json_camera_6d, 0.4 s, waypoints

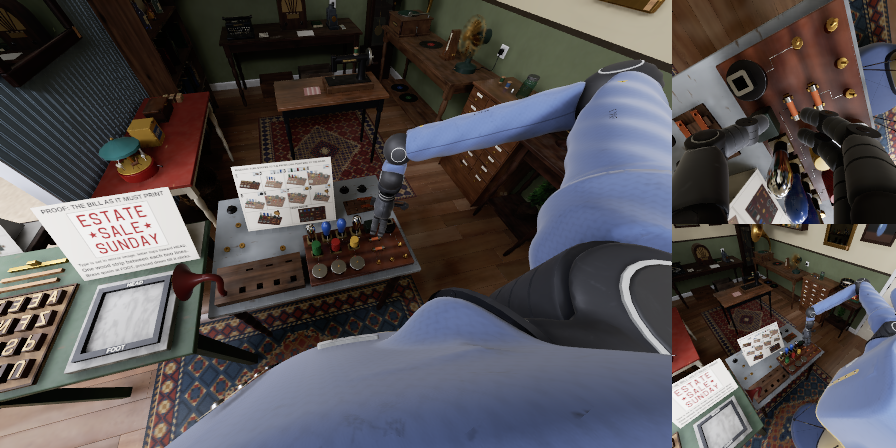R 175 5 931, -1 57 82, -27 79 -56, 39, tips 0 -32 177, 15 30 178, -15 30 178. Base. Head -20 54. Camera 887, 0 -58 -82
{"arm": {"position": [0.175, 0.005, 0.931], "rotation": [0.964, 0.222, -0.146, -0.266, 0.788, -0.555], "gripper": 0.039, "thumb": [0.000, -0.032, 0.177], "index": [0.015, 0.030, 0.178], "middle": [-0.015, 0.030, 0.178]}, "base": [0.000, 0.000, 0.000], "head": [-0.350, 0.949]}

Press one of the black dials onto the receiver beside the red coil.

{"arm": {"position": [0.161, -0.123, 1.023], "rotation": [0.982, -0.157, 0.108, 0.191, 0.802, -0.566], "gripper": 0.040, "thumb": [0.000, -0.032, 0.177], "index": [0.015, 0.030, 0.178], "middle": [-0.015, 0.031, 0.178]}, "base": [0.000, 0.000, 0.000], "head": [-0.350, 0.949]}
